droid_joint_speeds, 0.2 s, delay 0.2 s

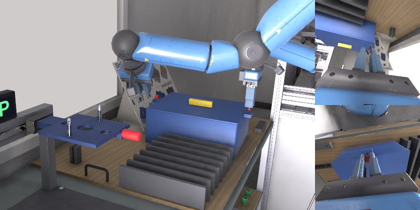R joints -43 14 94 0 -108 24, 400 80 184, 0 0 -100, -32 95 0, 15. L joints 39 36 61 45 -104 -95, 584 427 257, 30 -64 -71, 90 43 0, 16. Torso joints 825. Base. Camera -178 1218 549, 63 -71 -30, -74 -67 3

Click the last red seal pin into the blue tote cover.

[0.01, -0.01, -0.04, 0.00, 0.05, -0.01, 1.00, 0.00, 0.00, 0.00, 0.00, 0.00, 0.00, 0.83, 0.000, 0.000, 0.000, 0.00]
